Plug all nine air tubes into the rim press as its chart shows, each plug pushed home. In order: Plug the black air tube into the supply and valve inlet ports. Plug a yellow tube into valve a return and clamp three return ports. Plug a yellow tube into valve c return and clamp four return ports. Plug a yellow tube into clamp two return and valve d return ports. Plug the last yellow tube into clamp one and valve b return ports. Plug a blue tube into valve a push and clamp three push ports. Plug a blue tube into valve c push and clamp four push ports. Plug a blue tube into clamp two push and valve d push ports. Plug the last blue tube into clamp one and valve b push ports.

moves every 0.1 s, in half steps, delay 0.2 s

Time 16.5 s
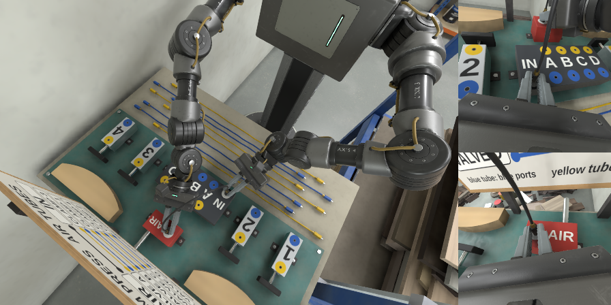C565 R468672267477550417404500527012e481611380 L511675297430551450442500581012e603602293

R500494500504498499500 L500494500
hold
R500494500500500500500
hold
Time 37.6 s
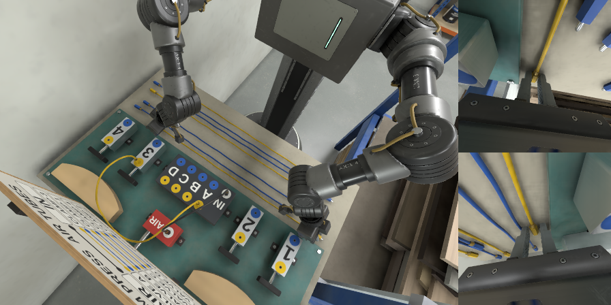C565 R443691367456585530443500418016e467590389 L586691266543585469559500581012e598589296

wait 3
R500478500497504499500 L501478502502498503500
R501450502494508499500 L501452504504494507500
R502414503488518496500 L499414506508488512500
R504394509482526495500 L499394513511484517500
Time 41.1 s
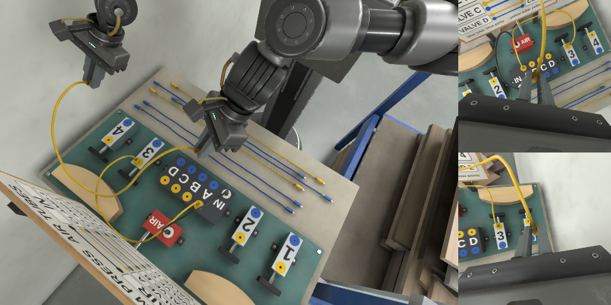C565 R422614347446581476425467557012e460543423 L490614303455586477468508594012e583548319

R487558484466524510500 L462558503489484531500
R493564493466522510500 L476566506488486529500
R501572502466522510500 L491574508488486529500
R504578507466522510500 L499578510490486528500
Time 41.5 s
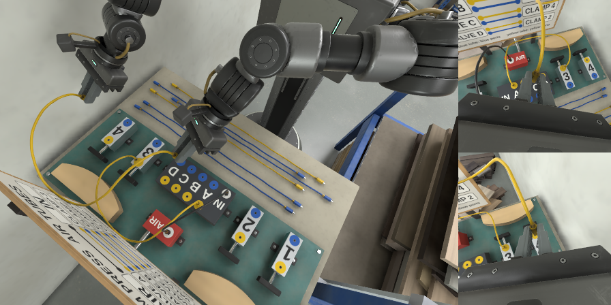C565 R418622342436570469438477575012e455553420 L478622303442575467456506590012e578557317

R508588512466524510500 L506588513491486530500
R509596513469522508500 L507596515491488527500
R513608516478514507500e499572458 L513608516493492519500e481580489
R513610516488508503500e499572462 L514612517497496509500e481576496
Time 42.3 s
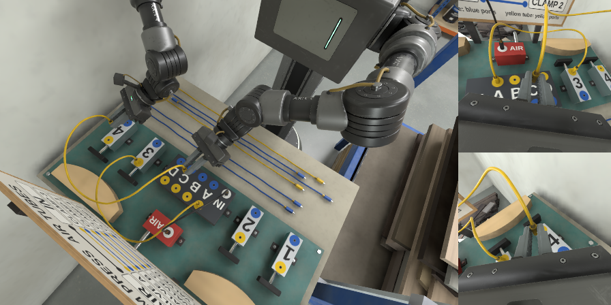C565 R420657345423552464458500591012e451577408 L479658308430552452443500582012e572583311

R503528508e488536508 L503526505
L502510503
hold
hold
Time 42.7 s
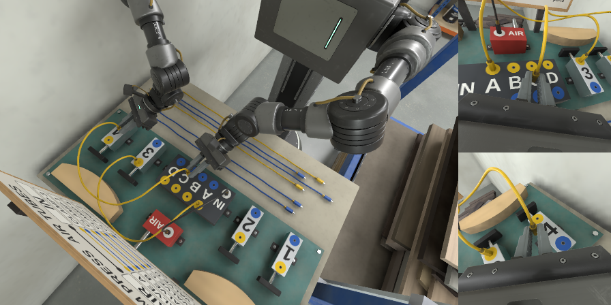C565 R421668347423553465458500591012e450587408 L480668310430552451443501582012e571591311

R502498499
hold
R496500498 L495500496
R474502489e484518523 L477502479501500502500
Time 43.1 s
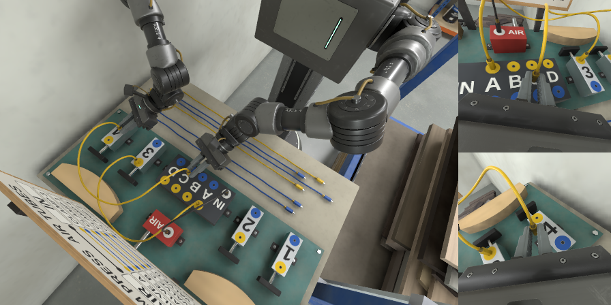C565 R422668347423552465458500591012e450587408 L481668310430552451443501582012e570591311

R448506479498498501500e472528537 L458506461
R436512479e468534540 L450510456
R442514480e480524528 L454514463500500500500
R464514488e489516512 L472512475
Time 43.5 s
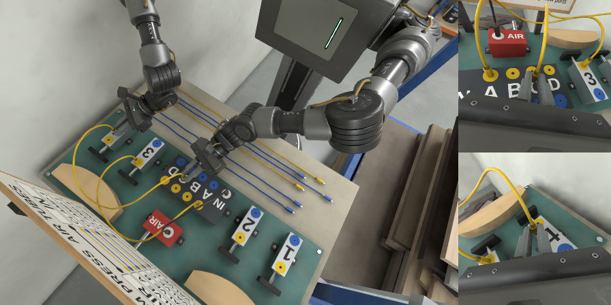C565 R416669345422552464458500591012e447590411 L475669305430552452443500582012e570592312

R481508493e497506507 L486508485
R493506497e499504503 L496504493
R499506498e498508501 L499506498
R500512500502500499500e501508497 L500512500502500499500
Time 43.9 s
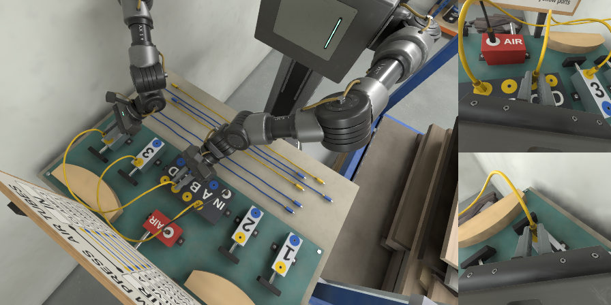C565 R409671343423552464458500591012e445594414 L470671301430552452443500582012e567595314

R500518500 L501520502
R500522500501500497500 L501524502503500498500
R502528499501500497500e498524504 L501530502502500496500e502530499
R502538499503500493500e495530508 L501540502503500493500e504540495
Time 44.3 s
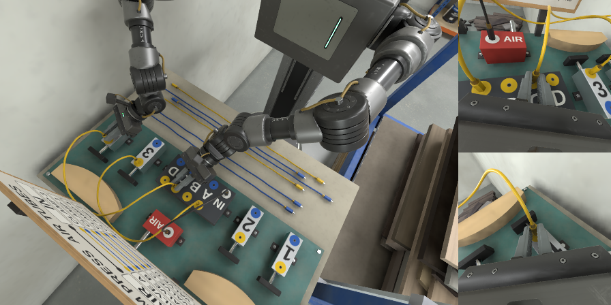C565 R409673343423552464458500591012e445595414 L470673300430552452443499582012e567596314

R502548499e497534507 L501552502505500492500
R502556499505498490500 L501560502508502490500
R502564499508498487500 L501568502508502487500
R500564500 L500562500
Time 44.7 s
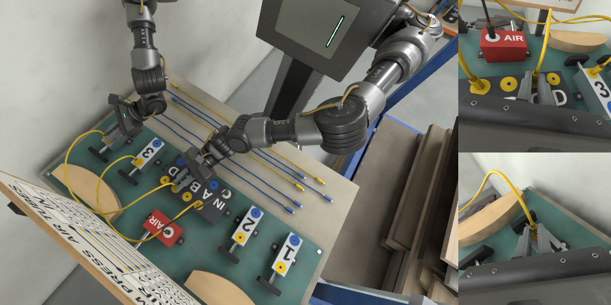C565 R409674343421550464459501591012e444598415 L470674301429550450442499582012e567601314

R499552498 L500554500
R499526498506498491500 L500526500505502490500
R499500498504498495500 L499498498503502493500
R499494498 L499492498
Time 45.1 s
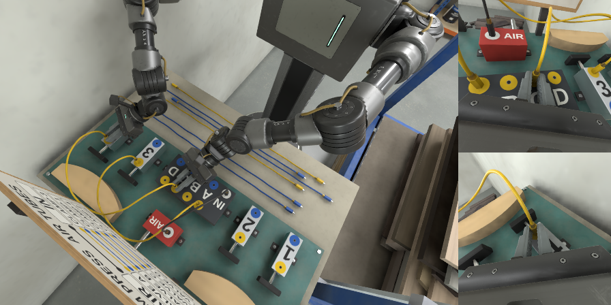C565 R409675343422550463458501591012e444600415 L470675301429550450442499582012e567603314

hold
L500492500500500500500
R501494497499500503500
hold
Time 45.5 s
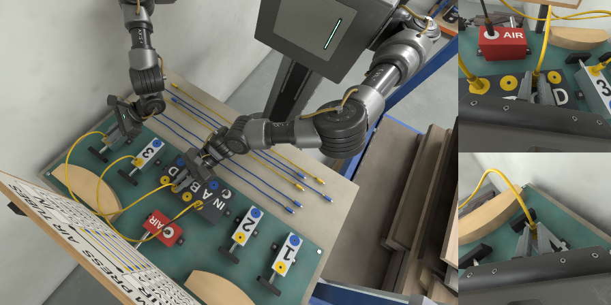C565 R409675343423553464458500591012e444599416 L470675301430553452443500582012e568601313

hold
hold
R500494500498500501512 L500492500499500503512
hold
hold
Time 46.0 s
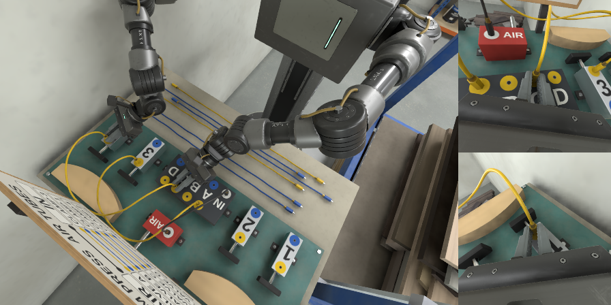C565 R409675343423553464458500591012e444598416 L470675301431553452443500582012e568600313

hold
R506500501 L513502508
R516494502 L531496523
R529488505506494501500 L550488537498504494500
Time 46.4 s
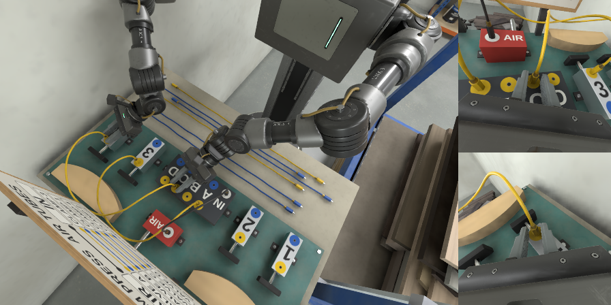C565 R409674343423552464458500591024e444598416 L470674300430552452443499582024e568600313

R540482507516486499500 L564484547499510484500
R547482506525478498500 L565484548499514477500e517456486
R545484504531474499500 L559486543499516472500e513450494
R547490503532472498500 L555492536499516469500e509452499
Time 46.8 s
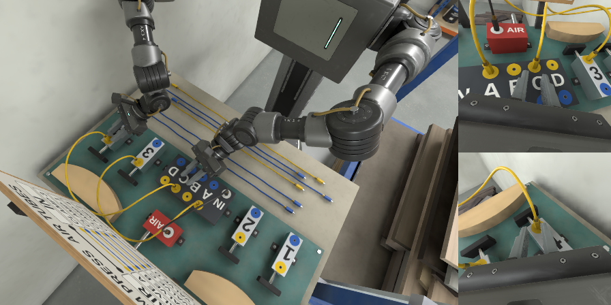C565 R413673343424554463454496589024e444597416 L478672306431555453445502584024e572596310

R547492503534472497500 L554492532501516468500e509456499
R551492505534472497500 L557492530501516468500e510454501
R552490507532472498500 L559492528499518469500e510456501
R557490511532470498500 L563494528499518469500e511454502
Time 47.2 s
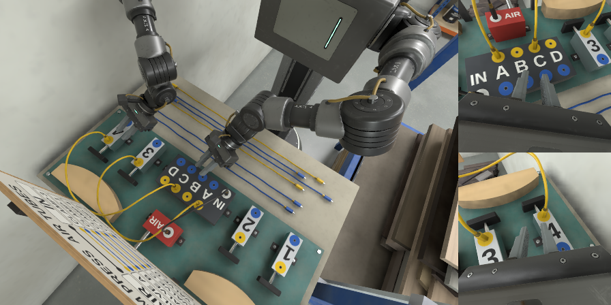C565 R422670344432563462439480577024e445590415 L489670314437567460455511589024e574587309

R556494513532472498500 L567494526501518468500
R560496516534472497500 L569494522501516468500
R561496520534472497500 L571496518499516469500
R561496525532472498500e516468485 L575498516499516469500
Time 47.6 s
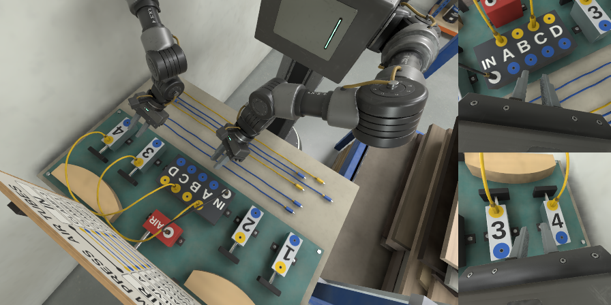C565 R434668346441573465424465555024e446585413 L502668319449579467471520594024e577579309

R561498527532472498500 L576498515499518469500
R561498532532472498500e521464481 L580500513501518468500
R560500537534472497500e530458476 L585502509501516468500
R558502541534472497500e527460480 L587502505499516469500
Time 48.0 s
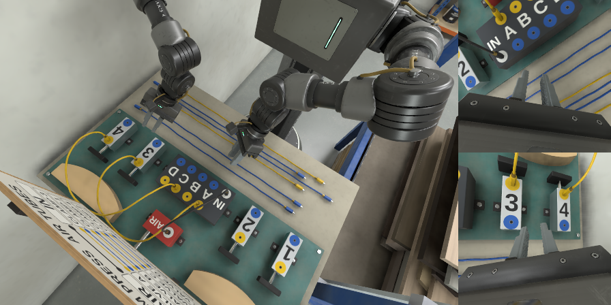C565 R446668351448580471415456531024e450579410 L516667322462588472486525596024e580572309

R556502545534472497500 L590502503499518469500
R554504551532472498500e524476482 L592504502500518471500
R549504554532472498500e530466480 L593504499500516471500
R548508559532472498500e529468481 L596508497499516469500
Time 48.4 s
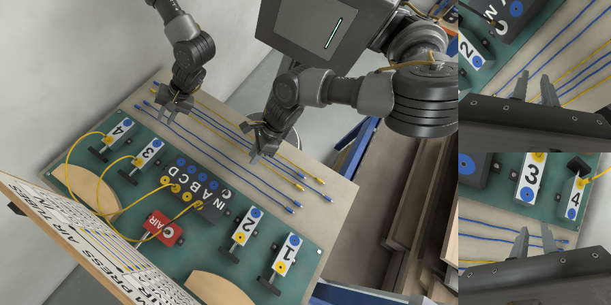C565 R457668359454587480411454504024e454572406 L533668323477594475503527596024e584567308

R543508563534472497500 L598508493499516469500
R539510568534472497500 L598510493499518469500
R530510569534472497500 L597510492499518469500
R524512573532472498500 L596512490501518468500e517496494
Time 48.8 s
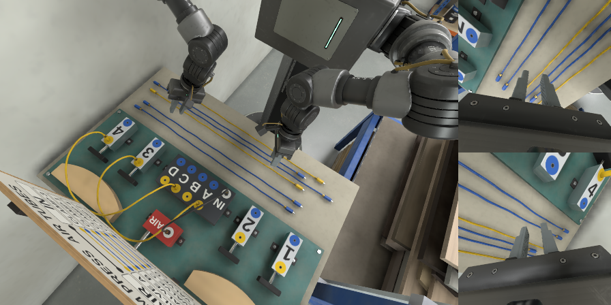C565 R466669370458590491413457478024e459567403 L552669322493597476518525595024e589564306

R517514575532472498500 L594512487499516469500e516500492
R511516579532472498500 L593514485499516469500e513504491
R502516580534472497500 L589516483499516469500e509510492
R490516580534474497500 L586518482499516469500e503514493
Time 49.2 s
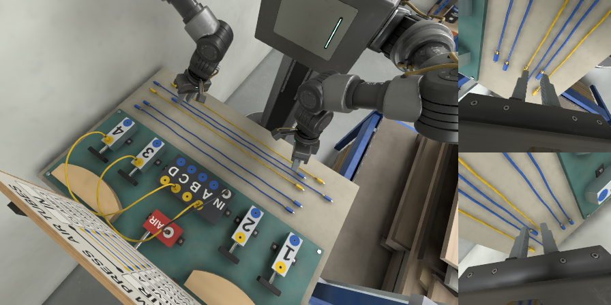C565 R471672384460591503419466453024e460567402 L570672320509596475534520592024e593564304

R480518582535474499500 L581518481500516471500e501518494
R469520580532472498500 L573518481500516471500e496522493
R457522580532472498500 L568520480499518469500
R448520574531474499500 L557520482500516471500
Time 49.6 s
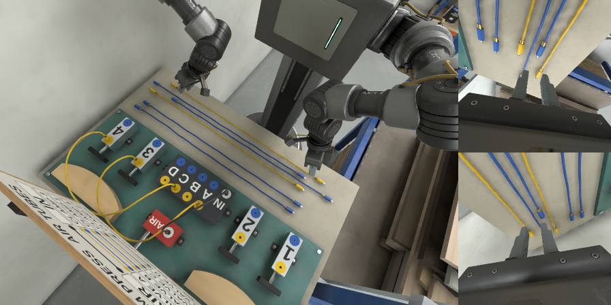C565 R468675400459590516429480433024e458570403 L586675316525593473547513587024e595566302

R444520568528476499500 L544518483500514474500
R448516553523480499500 L530514488499512479500
R456512538516486499500e478512529 L522512490499510484500
R472506523510492501500 L511508495499506491500
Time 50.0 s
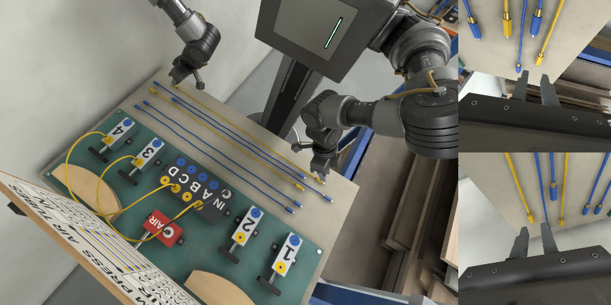C565 R459679413457587525442495419024e451575409 L597679312538587470557503582024e593572301

R485502510504496499500
R497500502
hold
L500500500
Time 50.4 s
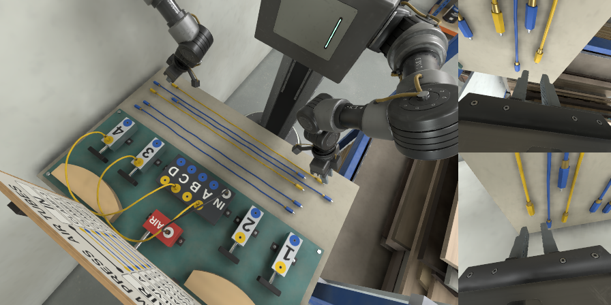C565 R454680417456585529446501416024e448577413 L599680311542585468560500580024e590575302

R502502499501502502497 L498502501500500500497
R509516496501506502500 L493516504
R516530492499512503500 L487532509500498500500
R515534493 L488534508
R507528496 L495528503
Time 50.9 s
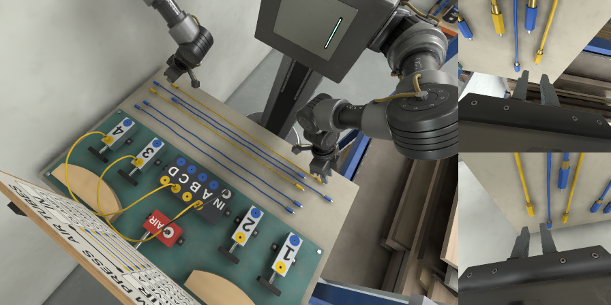C565 R454681417456585529446501416021e449578412 L599680312542585468560500580023e589576302

R502526499 L500526500
R501528502 L500528500
R501526502 L500526500
R500520500 L500520500
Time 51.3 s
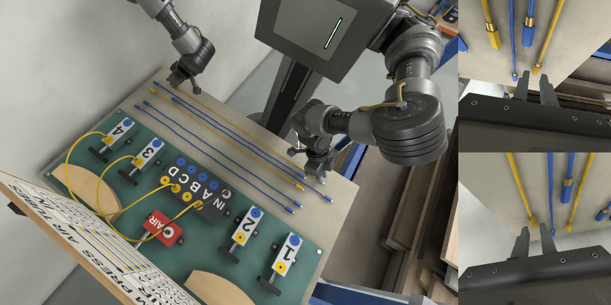C565 R456687416456585531442500419021e450583408 L597687313543585468560500580021e586582302

hold
hold
R500504500500500500479 L500502500500500500479
hold
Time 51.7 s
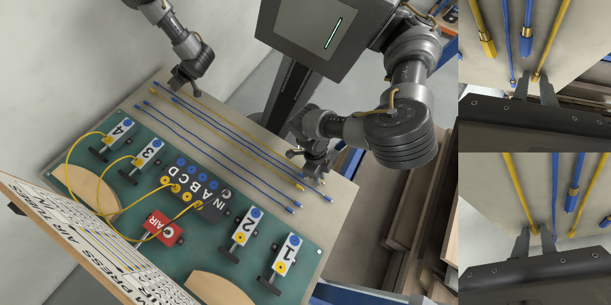C565 R456691416456584531442500419021e450587408 L597691313543585468560500580021e586585302

hold
hold
hold
hold
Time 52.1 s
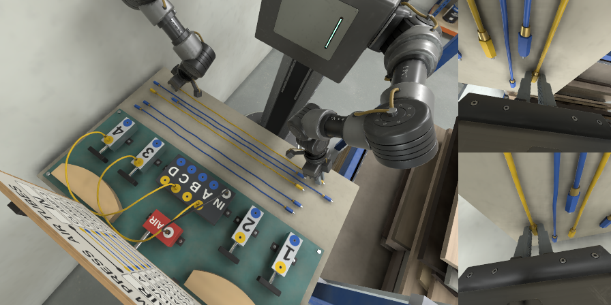C565 R456691417456584531442500419012e450587407 L597691313543585468560500580013e586586302

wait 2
R501478497498504497500 L499478498502498503500
R505450492494508494500 L498450497503494508500
R513416480489512490500e491408544 L496416493504486514500e563404490
R524398470484518487500e495392555 L495398492508480519500e588386495
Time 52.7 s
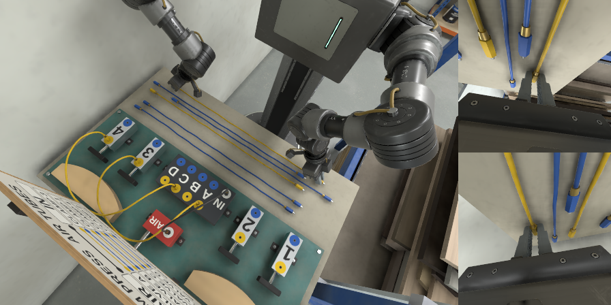C565 R456691416456584531442500419012e450586408 L597691313543585468560500580012e586585301

R529390453483522485500 L489390486509478521500
R530394440483522485500 L483396478507476522500
R529402427484520487500 L474402471506476520500
R528406422484520487500 L469408467505476518500
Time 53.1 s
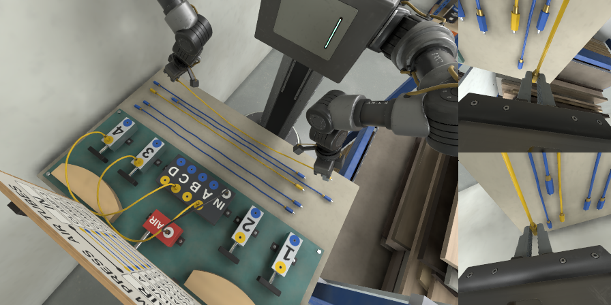C565 R460672411467590527433497426012e448568418 L595672311535590476550503587012e601565300

R528408418485522488500 L463408469505478518500
R528410418483522489500e529442512 L458410472503478519500
R526410416482522490500 L454408473501478521500
R526410416482520490500 L450410475500478519500e533454529
